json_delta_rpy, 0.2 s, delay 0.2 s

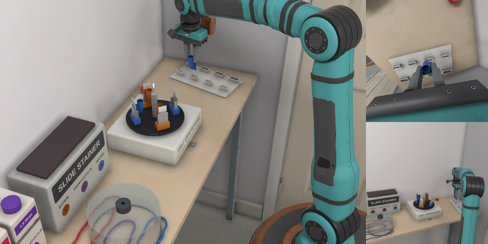R 563 -456 112, -3 -6 -100, 90 -44 0, 24. Camera 343 1014 943, 14 -79 -60, -99 -17 0

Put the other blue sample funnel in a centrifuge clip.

{"arm": {"position": {"x": 2.8, "y": 43.2, "z": 16.4}, "rotation": {"roll": 0.7, "pitch": -0.1, "yaw": -4.4}, "grip": 0.00}}
